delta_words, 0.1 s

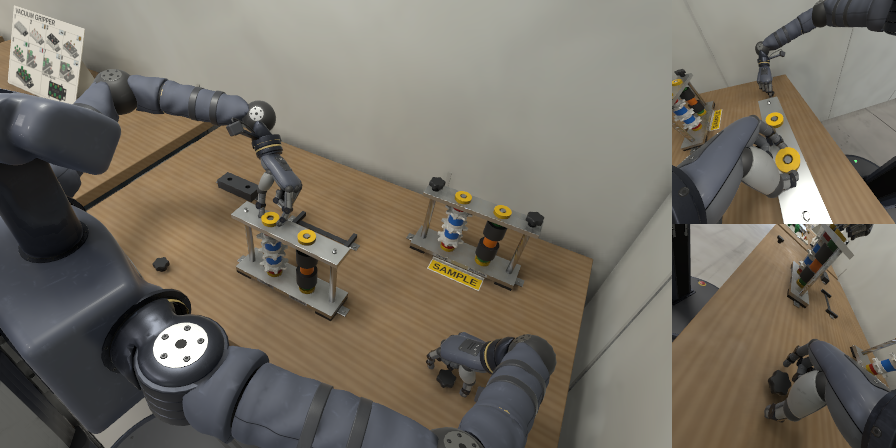R 265 824 425, 0 100 0, -70 0 71, 44, tips 15 6 126, 15 86 126, 6 43 75, -10 40 66, -21 39 59. L -114 646 700, -25 86 -43, -86 0 50, 20, tips 15 -21 124, 15 -69 125, 6 -45 63, -10 -43 56, -22 -42 51. Camera 849, 3 69 73, 100 -4 0

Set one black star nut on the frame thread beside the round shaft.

R left 1 down 2 tipaway 0 close 5t500503499i500489500m500500500r500499500l500500499 L down 2 close 16t499491498i501508498m500500500r500501500l500500500
